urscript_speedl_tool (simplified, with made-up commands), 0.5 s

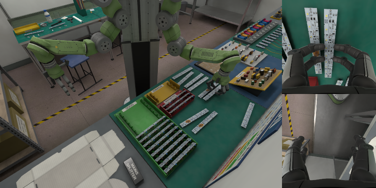R -477 583 607, 0 100 0, 78 0 -62, 126, tips 18 -74 147, 18 74 147, -18 74 147, -18 -74 147. L 456 721 660, 0 100 0, 62 0 -78, 19, tips 18 18 130, 18 -17 130, -18 -17 130, -18 17 131. Base. Camera 736, -3 74 67, 100 4 0

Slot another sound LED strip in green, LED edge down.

right: speedl(in_tool([0.000, 0.000, 0.000, 0.00, 0.00, 0.00]), a=5)
right: rq_move(0)
right: set_thumb([0.000, 0.000, 0.000])
right: set_index([0.000, 0.000, 0.000])
right: set_middle([0.000, 0.000, 0.000])
right: set_ring([0.000, 0.000, 0.000])
left: speedl(in_tool([-0.124, 0.001, -0.115, -0.09, 0.01, 0.00]), a=5)
left: rq_move(247)
left: set_thumb([0.000, 0.000, 0.000])
left: set_index([0.000, 0.000, 0.000])
left: set_middle([0.000, 0.000, 0.000])
left: set_ring([0.000, 0.000, 0.000])
set_base([0.000, 0.000, 0.000])
